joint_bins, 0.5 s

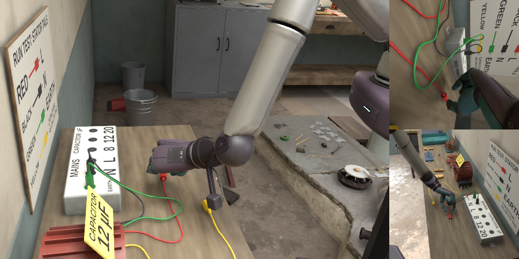R joints -28 68 7 88 76 -56 -86, 600 149 39, 19 -70 -69, 98 19 7, 15, tips 15 26 124, 15 68 125, 7 43 74, -10 40 66, -21 39 59. Torso joints 759. Camera 491 869 509, 6 -90 -44, -99 -10 7

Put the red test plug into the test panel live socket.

132 132 123 131 114 135 137 40 128 128 128 128 128 128 128 128 128 128 128 128 128 128 128 128
